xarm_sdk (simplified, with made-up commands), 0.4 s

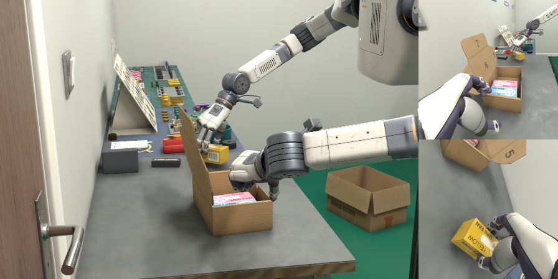R 499 -359 60, 20 -17 -97, 64 77 0, 47, tips 15 18 124, 24 80 125, 6 80 125, -10 42 57, -22 41 52. L 448 236 153, -21 -51 -84, -66 71 -26, 57, tips 14 -11 124, 23 -82 126, 6 -83 125, -10 -40 67, -21 -39 60. Base. Camera 644 1303 582, -8 -95 -28, -100 9 -2
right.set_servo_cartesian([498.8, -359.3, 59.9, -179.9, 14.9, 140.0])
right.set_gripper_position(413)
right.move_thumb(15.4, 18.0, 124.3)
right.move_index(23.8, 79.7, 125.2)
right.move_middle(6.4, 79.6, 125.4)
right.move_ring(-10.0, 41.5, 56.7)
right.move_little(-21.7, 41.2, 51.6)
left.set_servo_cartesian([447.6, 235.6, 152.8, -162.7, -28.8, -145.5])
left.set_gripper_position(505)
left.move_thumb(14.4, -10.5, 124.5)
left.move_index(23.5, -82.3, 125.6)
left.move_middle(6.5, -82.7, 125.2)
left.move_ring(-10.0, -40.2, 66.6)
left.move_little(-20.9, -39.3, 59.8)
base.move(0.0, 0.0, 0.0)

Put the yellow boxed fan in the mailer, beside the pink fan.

right.set_servo_cartesian([502.3, -288.7, 119.3, -179.8, 15.1, 156.9])
right.set_gripper_position(283)
right.move_thumb(15.6, 31.6, 121.9)
right.move_index(23.3, 73.7, 124.6)
right.move_middle(6.1, 72.1, 124.0)
right.move_ring(-10.2, 43.7, 55.5)
right.move_little(-21.5, 41.5, 51.2)
left.set_servo_cartesian([447.2, 235.9, 152.9, -162.6, -28.8, -145.6])
left.set_gripper_position(506)
left.move_thumb(14.5, -10.3, 124.4)
left.move_index(23.5, -82.5, 125.6)
left.move_middle(6.4, -82.5, 125.2)
left.move_ring(-10.1, -40.2, 66.7)
left.move_little(-21.5, -39.1, 59.7)
base.move(0.0, -0.1, 0.0)
